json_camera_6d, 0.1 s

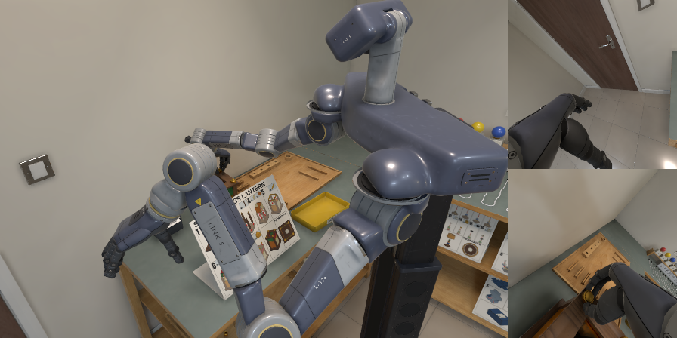R -158 2 1534, 5 87 50, 56 -43 71, 18, tips 14 29 124, 24 63 125, 6 61 124, -10 43 56, -22 41 51. L -204 176 636, 5 87 49, 100 -7 3, 96, tips 15 12 123, 21 -106 124, 4 -106 125, -13 -107 122, -28 -104 102. Base. Camera 963, -4 -87 -49
{"right": {"position": [-0.158, 0.002, 1.534], "rotation": [-0.826, -0.246, 0.508, 0.562, -0.432, 0.705], "gripper": 0.018, "thumb": [0.014, 0.029, 0.124], "index": [0.024, 0.063, 0.125], "middle": [0.006, 0.061, 0.124], "ring": [-0.010, 0.043, 0.056], "little": [-0.022, 0.041, 0.051]}, "left": {"position": [-0.204, 0.176, 0.636], "rotation": [-0.059, -0.492, 0.868, 0.997, -0.070, 0.028], "gripper": 0.096, "thumb": [0.015, 0.012, 0.123], "index": [0.021, -0.106, 0.124], "middle": [0.004, -0.106, 0.125], "ring": [-0.013, -0.107, 0.122], "little": [-0.028, -0.104, 0.102]}, "base": [0.000, 0.000, 0.000]}

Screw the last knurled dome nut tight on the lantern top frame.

{"right": {"position": [-0.158, 0.002, 1.534], "rotation": [-0.826, -0.243, 0.509, 0.562, -0.432, 0.705], "gripper": 0.002, "thumb": [0.019, 0.041, 0.121], "index": [0.023, 0.059, 0.124], "middle": [0.006, 0.059, 0.124], "ring": [-0.010, 0.043, 0.056], "little": [-0.021, 0.041, 0.051]}, "left": {"position": [-0.205, 0.176, 0.636], "rotation": [-0.059, -0.491, 0.869, 0.997, -0.070, 0.028], "gripper": 0.096, "thumb": [0.015, 0.012, 0.123], "index": [0.021, -0.106, 0.124], "middle": [0.004, -0.106, 0.125], "ring": [-0.013, -0.107, 0.122], "little": [-0.028, -0.104, 0.102]}, "base": [0.000, 0.000, 0.000]}
